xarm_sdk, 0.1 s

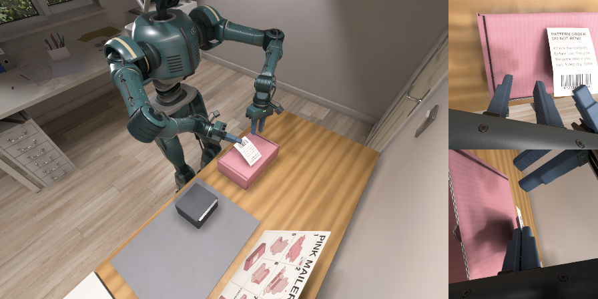R 448 -54 960, 88 40 -28, 31 -1 95, 0. L 479 36 974, 8 -17 -98, -31 -94 14, 30. Base. Camera 789 -565 1621, -42 50 -76, 78 62 -1
right.set_servo_cartesian([448.1, -54.1, 960.2, 106.3, -7.6, 112.1])
right.set_gripper_position(0)
left.set_servo_cartesian([478.8, 36.1, 973.8, 171.8, -7.2, -17.0])
left.set_gripper_position(232)
base.move(0.0, 0.0, 0.0)

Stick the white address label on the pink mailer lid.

right.set_servo_cartesian([443.7, -54.7, 939.2, 106.3, -7.6, 112.2])
left.set_servo_cartesian([494.5, 26.4, 964.8, 171.9, -7.3, -17.0])
base.move(0.1, 0.0, 0.0)
